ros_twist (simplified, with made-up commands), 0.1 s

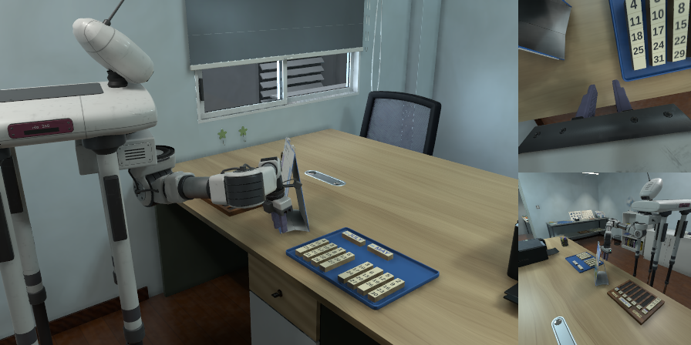R 642 3 834, 16 4 -99, 25 -97 0, 29. Base. Camera 64 -1351 1558, 33 88 -34, 93 -36 -3

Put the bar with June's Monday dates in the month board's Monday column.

twist: {linear: {x: 0.200, y: -0.223, z: -0.008}, angular: {x: 0.17, y: -0.66, z: 0.00}}
gripper: {position: 0.029}
cmd_vel: {linear: {x: 0.000, y: 0.000}, angular: {z: 0.00}}
